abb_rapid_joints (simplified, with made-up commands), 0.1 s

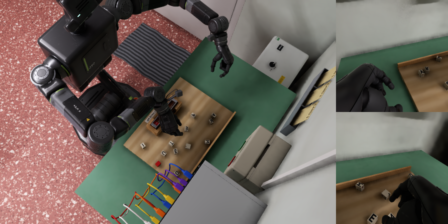R joints 93 12 -106 100 -140 89 -30, 538 11 893, 38 29 -88, 69 -72 6, 17, tips 15 24 124, 15 70 126, 7 44 74, -10 40 66, -21 39 60. L joints 39 66 -26 97 87 -58 26, 520 335 939, 0 -54 -84, -100 -1 0, 20, tips 15 -22 125, 15 -71 125, 6 -44 74, -10 -40 66, -21 -39 59. Torso joints 264. Base. Camera 724 -405 2246, -19 31 -93, 80 60 3
T_ROB_R: MoveAbsJ [93.3,12.1,-105.8,99.9,-139.5,89.3,-29.9], v10, fine, tool0;
T_ROB_R: g_MoveTo 17.4;
T_ROB_R: Set_thumb [14.8,24.4,124.3];
T_ROB_R: Set_index [15.4,69.8,125.5];
T_ROB_R: Set_middle [6.5,43.8,74.1];
T_ROB_R: Set_ring [-10.0,40.4,66.0];
T_ROB_R: Set_little [-21.3,39.1,59.5];
T_ROB_L: MoveAbsJ [38.7,65.8,-26.1,96.7,86.9,-57.9,25.8], v10, fine, tool0;
T_ROB_L: g_MoveTo 19.8;
T_ROB_L: Set_thumb [14.9,-22.5,124.5];
T_ROB_L: Set_index [15.3,-71.0,125.0];
T_ROB_L: Set_middle [6.3,-43.6,74.2];
T_ROB_L: Set_ring [-9.9,-40.1,65.9];
T_ROB_L: Set_little [-21.4,-39.1,59.3];
Set_torso [264.2];
Set_base [0.0,0.0,0.0];

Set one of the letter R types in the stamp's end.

T_ROB_R: MoveAbsJ [92.3,8.1,-104.3,88.4,-133.2,91.9,-32.7], v500, fine, tool0;
T_ROB_R: g_MoveTo 19.4;
T_ROB_R: Set_thumb [14.9,23.1,124.2];
T_ROB_R: Set_index [15.2,70.8,125.5];
T_ROB_R: Set_ring [-10.2,40.0,65.6];
T_ROB_R: Set_little [-20.7,39.1,59.4];
T_ROB_L: g_MoveTo 19.5;
T_ROB_L: Set_thumb [14.7,-22.5,123.8];
T_ROB_L: Set_index [14.4,-70.5,125.2];
T_ROB_L: Set_middle [6.3,-43.5,74.3];
T_ROB_L: Set_ring [-10.0,-40.1,66.0];
T_ROB_L: Set_little [-21.1,-39.1,59.4];
Set_base [-0.1,0.0,0.0];
